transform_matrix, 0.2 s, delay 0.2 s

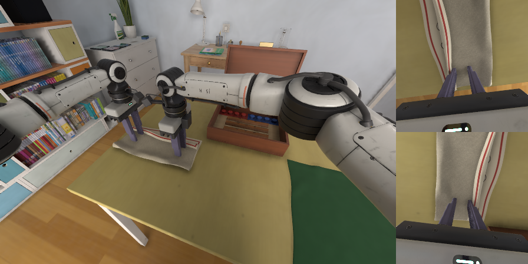R 525 65 14, 1 -1 -100, 94 -34 1, 32. L 602 250 14, 1 -1 -100, -94 35 -1, 32. Base. Head 0 42. Camera 152 -1 431, 75 0 -67, 0 -100 0
right matrix: 0.344 0.939 0.012 0.525 0.939 -0.344 -0.006 0.065 -0.002 0.013 -1.000 0.014; gripper: 0.032
left matrix: -0.346 -0.938 0.009 0.602 -0.938 0.346 -0.008 0.250 0.004 -0.012 -1.000 0.014; gripper: 0.032
base: 0.000 0.000 0.000
head: -0.001 0.731

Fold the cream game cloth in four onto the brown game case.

right matrix: 0.344 0.939 0.011 0.529 0.939 -0.344 -0.011 0.063 -0.006 0.014 -1.000 0.008; gripper: 0.040
left matrix: -0.345 -0.939 0.009 0.605 -0.939 0.345 -0.010 0.249 0.006 -0.012 -1.000 0.008; gripper: 0.040
